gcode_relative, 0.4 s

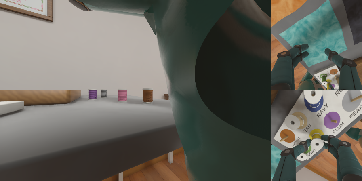R 378 188 64, -1 0 -100, -87 -49 1, 23, tips 0 -22 145, 12 19 146, -12 19 146. L 549 456 121, 1 -1 -100, 63 -78 1, 43, tips 0 31 145, 12 -30 146, -12 -30 147. Base. Head -43 0. Camera 150 -61 38, 74 -68 0, -68 -74 0

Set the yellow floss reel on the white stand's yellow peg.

T1 G91 G1 X-0.1 Y-0.2 Z-8.3 A0.0 B0.0 C0.0 S8.7
T2 G91 G1 X0.0 Y0.0 Z0.0 A0.0 B0.0 C0.0 S43.7
